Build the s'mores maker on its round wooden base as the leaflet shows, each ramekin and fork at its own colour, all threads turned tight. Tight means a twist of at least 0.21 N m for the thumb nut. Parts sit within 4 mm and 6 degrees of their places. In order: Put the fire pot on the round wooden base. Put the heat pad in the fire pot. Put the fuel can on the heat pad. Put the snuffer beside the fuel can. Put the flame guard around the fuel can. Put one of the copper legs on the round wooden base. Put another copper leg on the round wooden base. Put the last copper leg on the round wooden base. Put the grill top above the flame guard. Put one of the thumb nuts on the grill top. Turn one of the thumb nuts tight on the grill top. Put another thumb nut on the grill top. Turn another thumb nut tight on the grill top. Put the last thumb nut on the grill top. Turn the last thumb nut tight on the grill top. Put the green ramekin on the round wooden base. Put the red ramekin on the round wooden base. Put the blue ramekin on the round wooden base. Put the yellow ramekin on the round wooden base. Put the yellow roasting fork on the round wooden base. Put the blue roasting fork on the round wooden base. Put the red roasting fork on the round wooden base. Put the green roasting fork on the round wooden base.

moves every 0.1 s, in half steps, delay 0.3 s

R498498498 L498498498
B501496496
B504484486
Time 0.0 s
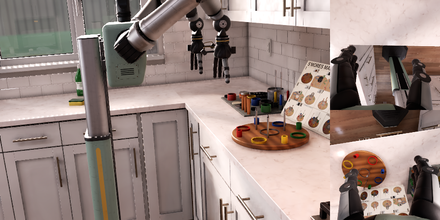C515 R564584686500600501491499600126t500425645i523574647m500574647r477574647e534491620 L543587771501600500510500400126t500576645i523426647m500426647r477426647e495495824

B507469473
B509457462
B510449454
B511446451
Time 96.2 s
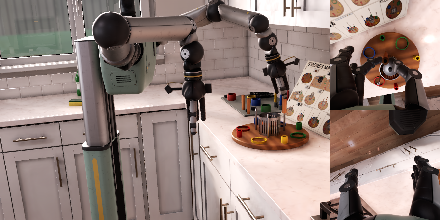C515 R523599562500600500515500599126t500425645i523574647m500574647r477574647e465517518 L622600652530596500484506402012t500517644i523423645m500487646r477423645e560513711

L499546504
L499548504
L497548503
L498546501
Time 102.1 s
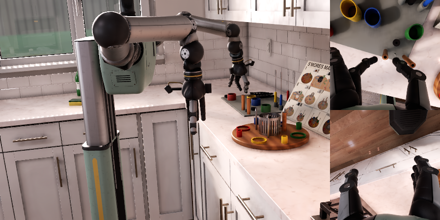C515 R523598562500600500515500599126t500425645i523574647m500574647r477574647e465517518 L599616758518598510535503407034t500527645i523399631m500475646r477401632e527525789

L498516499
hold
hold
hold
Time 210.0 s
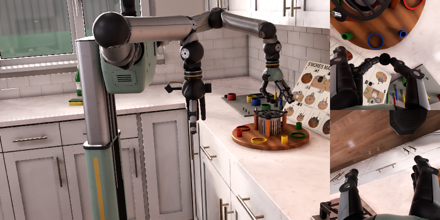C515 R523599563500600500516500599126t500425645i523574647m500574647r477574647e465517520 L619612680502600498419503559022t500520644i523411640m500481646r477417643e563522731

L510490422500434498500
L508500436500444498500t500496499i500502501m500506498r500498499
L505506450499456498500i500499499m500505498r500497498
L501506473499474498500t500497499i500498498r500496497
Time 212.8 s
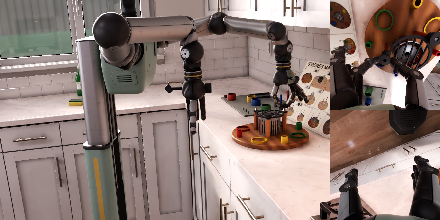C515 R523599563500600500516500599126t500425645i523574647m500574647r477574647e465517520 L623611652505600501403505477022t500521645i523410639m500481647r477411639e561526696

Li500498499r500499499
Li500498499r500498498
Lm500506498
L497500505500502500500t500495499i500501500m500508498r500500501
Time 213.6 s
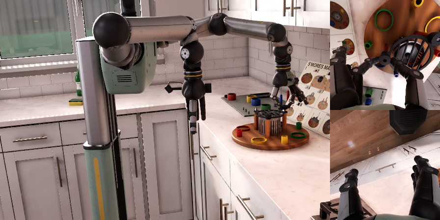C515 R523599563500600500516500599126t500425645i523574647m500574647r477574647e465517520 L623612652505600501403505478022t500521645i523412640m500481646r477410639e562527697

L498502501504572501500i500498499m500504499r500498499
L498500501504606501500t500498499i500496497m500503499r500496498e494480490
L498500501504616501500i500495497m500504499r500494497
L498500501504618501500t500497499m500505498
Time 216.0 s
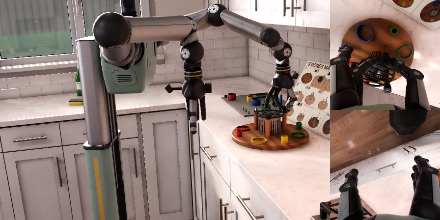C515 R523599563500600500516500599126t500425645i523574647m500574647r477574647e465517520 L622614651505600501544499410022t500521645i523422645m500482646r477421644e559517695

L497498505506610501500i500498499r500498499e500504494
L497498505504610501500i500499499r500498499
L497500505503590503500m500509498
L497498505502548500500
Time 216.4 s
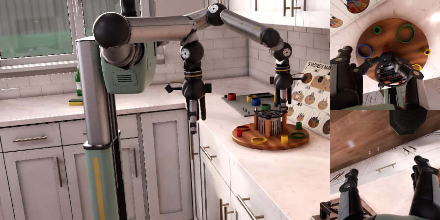C515 R523599563500600500516500599126t500425645i523574647m500574647r477574647e465517520 L622614652505600501462503407022t500521645i523420644m500481646r477420644e559517695

hold
hold
L497498505500492500500t500497499i500499500m500506498
L497498505500480500500t500499500i500499500m500502500
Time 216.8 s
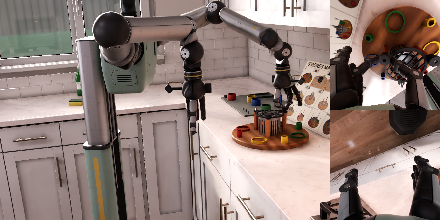C515 R523599563500600500516500599126t500425645i523574647m500574647r477574647e465517520 L622614652505600501421505439022t500520644i523419643m500480647r477419644e558514694

L497498503498444500500t500501500i500501500m500499500e510534502
L499498504494404499500i500501500e517554506
L499500506494386500500t500501500m500499500
L497500505496382501500t500501500
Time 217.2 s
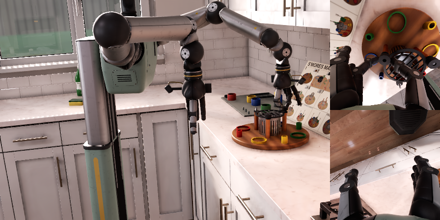C515 R523599563500600500516500599126t500425645i523574647m500574647r477574647e465517520 L622614652505600502429505430023t500520645i523418643m500480647r477419643e558514695

L497498503496384499500t500502500m500497500
L499498504496384499500t500502500
L501498504496386499500t500502499
L497498503498388500500e497516481
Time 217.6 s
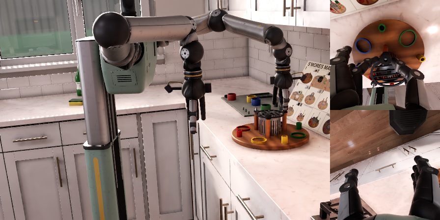C515 R523598563500600500516500599126t500425645i523574647m500574647r477574647e465517520 L622614652504600501505500400026t500523645i523419643m500478647r477419643e561523697

L495498503498386500500e496502484
L496496501496386499500
L496498501496386499500t500499500e497508487
L495500503496386499500i500493496r500493496e497500489
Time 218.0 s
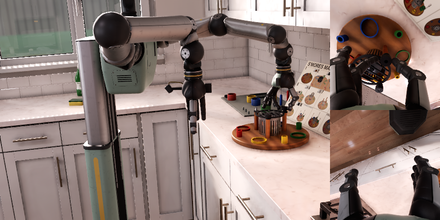C515 R523599563500600500516500599126t500425645i523574647m500574647r477574647e465517520 L623614652504600501580498441032t500525644i523419643m500476647r477419643e562528696

L498498501496386499500t500500501i500490495r500490495e497502489
L498498501496386501500e496506484
L498498501498384501500i500492495r500492495e496506483
L497496503498386500500i500492494r500492494e496506484
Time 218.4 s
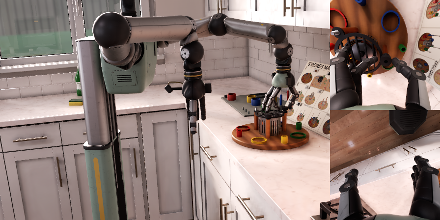C515 R523599563500600500516500599126t500425645i523574647m500574647r477574647e465517520 L622613652503600501597496524031t500525644i523416642m500476647r477416642e561528695

L497498503498386500500i500492494r500493494e497508487
L497500503498384500500i500493494r500493494e497506487
L497498503498386500500i500495496r500495496e497506487
L497496503498386500500i500496497r500496497e497502489
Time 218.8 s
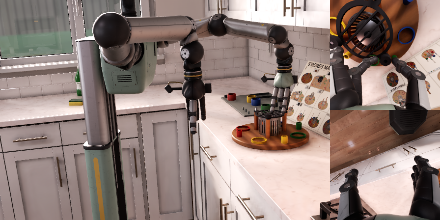C515 R523599563500600500516500599126t500425645i523574647m500574647r477574647e465517520 L623613651503600501543498590032t500525645i523405635m500476647r477405635e561528694

L497498503498386500500r500498498e497504489
L497498503498384500500e497510487
L497498505498386500500r500499499e499512489
L497498505498386500500r500496497e497508489
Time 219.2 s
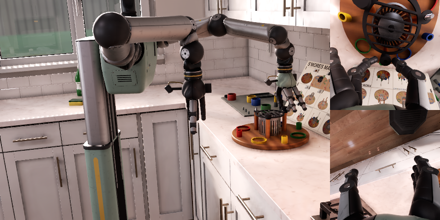C515 R523599563500600500516500599126t500425645i523574647m500574647r477574647e465517520 L623613651502600501458500591032t500525645i523398629m500476647r477398630e560528692

L497498505498384500500e495504488
L497498503498392500500r500498498
L497498503498436500500
L495500503500478500500
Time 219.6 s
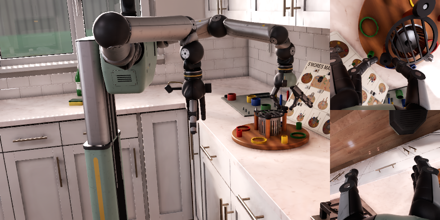C515 R523599563500600500516500599126t500425645i523574647m500574647r477574647e465517520 L623613651501600501403501526032t500525645i523398629m500476647r477398630e560529691

hold
hold
hold
hold
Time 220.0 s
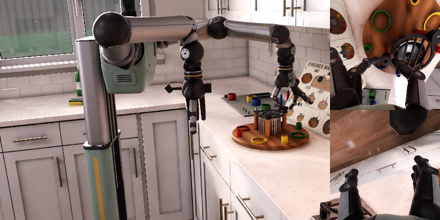C515 R523599563500600500516500599126t500425645i523574647m500574647r477574647e465517520 L624613651501600501401501485032t500525645i523398629m500476647r477397629e560531690

L494498507
hold
hold
L493498504
hold
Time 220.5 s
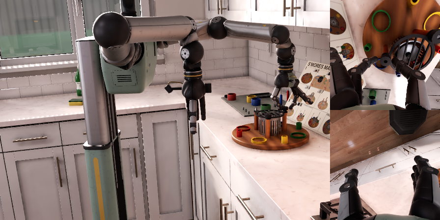C515 R523599563500600500516500599126t500425645i523574647m500574647r477574647e465517520 L623613651501600501401501486032t500525645i523398629m500476647r477397629e560531690

hold
L497498503500502500500t500496500m500505499
L497498503500506500500t500497499e499494496
L495500503500512500500t500489497i500502502m500517494r500504504e501486504
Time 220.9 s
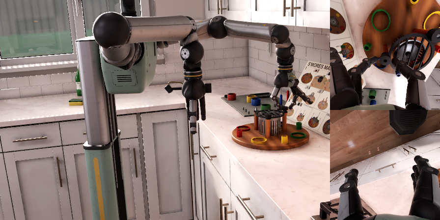C515 R523599563500600500516500599126t500425645i523574647m500574647r477574647e465517520 L623613652501600501401501486032t500525645i523398629m500476647r477397629e560530691

L495498505500524500500t500482493i500505504m500526488r500506505
L495498505500558500500i500508506m500525489r500506505
L495498505500594500500t500486495i500507505m500521492r500506505
L495496505500612502500i500506505r500506505
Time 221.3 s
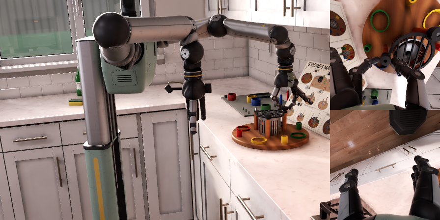C515 R523599563500600500516500599126t500425645i523574647m500574647r477574647e465517520 L623613652501600501400501491024t500523645i523398630m500481646r477398629e560528691

L495496503500614502500i500507504m500520492r500506505
L495498503500614500500t500487496i500507504r500506504e497494495
L495498503500614500500t500488496i500507504m500519493r500504503e500506498
L495498505500612500500i500507504r500503502e500508494
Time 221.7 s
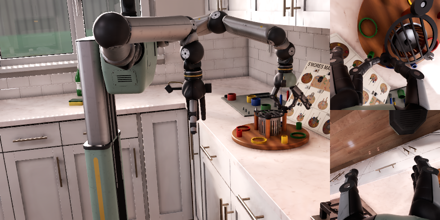C515 R523599563500600500516500599126t500425645i523574647m500574647r477574647e465517520 L623613651501600501414500550021t500521644i523406636m500482646r477405635e560524693

L495498505500612502500t500489496i500507504m500518493r500503502e498506491
L495498503500614500500i500507503m500517494r500501501e498504491
L495498503500614500500t500490497i500505502m500516494r500501500e498504491
L495496505500614500500e498502491
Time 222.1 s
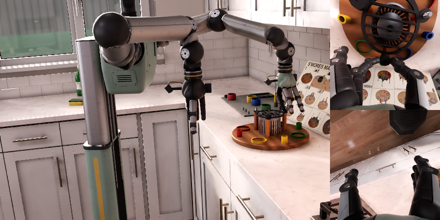C515 R523599563500600500516500599126t500425645i523574647m500574647r477574647e465517520 L623613651501600500483500598021t500521644i523415641m500481646r477410640e560523693

L495498505500614500500r500499500e498502491
L495498505500614500500e500506494
L495498505500614500500t500490497m500515495
L495498505500614500500m500514495r500499499e498504491
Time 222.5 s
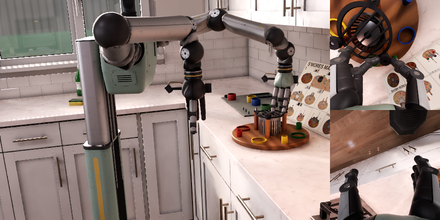C515 R523599563500600500516500599126t500425645i523574647m500574647r477574647e465517520 L623613652501600500564499577022t500521644i523421644m500482646r477415642e560522694

L495498505500616500500r500502501e499508489
L497498505500612500500t500490497m500513496r500504502e500506494
L497498505500612500500t500491497m500512496r500504502e499502496
L497498505500612500500r500504502e498504491
